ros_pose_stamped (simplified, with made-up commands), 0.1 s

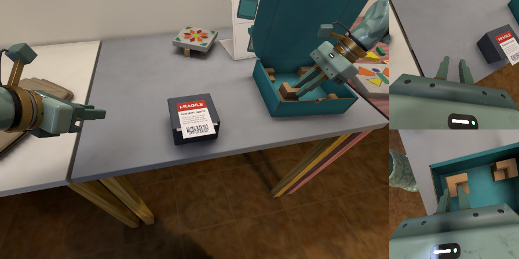R 627 -303 69, -3 50 -87, 100 7 1, 18. L 492 227 116, 64 -30 -71, -42 -91 1, 24. Base. Head 0 52. Camera 213 0 409, 61 0 -79, 0 -100 0
right_pose: {position: {x: 0.6273, y: -0.3033, z: 0.0687}, orientation: {x: -0.656, y: -0.710, z: -0.179, w: 0.184}}
right_gripper: {position: 0.0185}
left_pose: {position: {x: 0.4919, y: 0.2268, z: 0.1156}, orientation: {x: 0.903, y: -0.198, z: 0.372, w: 0.086}}
left_gripper: {position: 0.0245}
base: {forward: 0.0000, left: 0.0000, turn_left: 0.000}
head: {pan: 0.002, tilt: 0.908}

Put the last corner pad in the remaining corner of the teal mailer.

right_pose: {position: {x: 0.6269, y: -0.3033, z: 0.0671}, orientation: {x: -0.657, y: -0.709, z: -0.179, w: 0.183}}
right_gripper: {position: 0.0165}
left_pose: {position: {x: 0.4919, y: 0.2266, z: 0.1154}, orientation: {x: 0.903, y: -0.198, z: 0.372, w: 0.086}}
